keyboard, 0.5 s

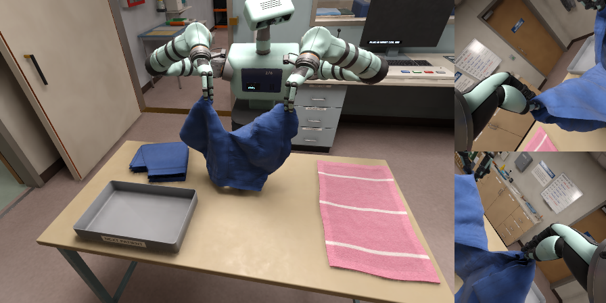R -71 310 691, 3 95 -32, 12 -32 -94, 0, tips 8 38 104, 19 43 106, 3 52 104. L 157 324 622, -15 96 -25, 48 29 83, 0, tips 13 -30 105, 18 -42 105, 3 -43 106. Base. Camera 653, -3 60 80, 100 5 0

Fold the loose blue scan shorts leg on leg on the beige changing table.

R> d11 r56 w18 k5 e7 l1 thumb -1 -1 2 index 1 2 1 middle 1 -1 -1 L> d2 r66 s2 k6 e2 j3
